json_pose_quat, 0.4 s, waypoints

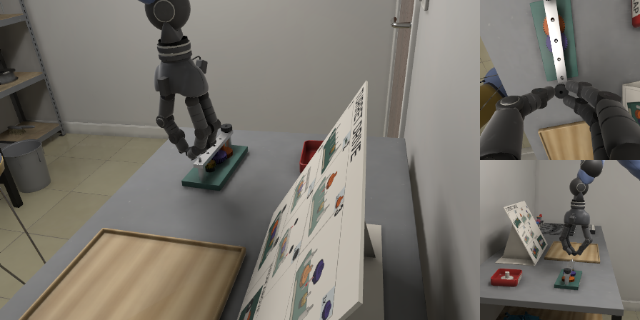R 693 -73 926, 0 0 -100, 82 -58 0, 15, tips 0 -20 176, 15 19 178, -15 17 177. Base. Camera 795 -805 1282, -1 88 -48, 100 -4 -8
{"arm": {"position": [0.693, -0.073, 0.926], "rotation": [0.002, 0.888, 0.460, 0.001], "gripper": 0.015, "thumb": [0.000, -0.020, 0.176], "index": [0.015, 0.019, 0.178], "middle": [-0.015, 0.017, 0.177]}, "base": [0.000, 0.000, 0.000]}

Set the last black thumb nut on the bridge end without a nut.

{"arm": {"position": [0.703, -0.059, 0.916], "rotation": [0.002, 0.889, 0.458, -0.003], "gripper": 0.001, "thumb": [0.000, -0.010, 0.172], "index": [0.015, 0.010, 0.175], "middle": [-0.015, 0.009, 0.175]}, "base": [-0.001, 0.000, 0.000]}
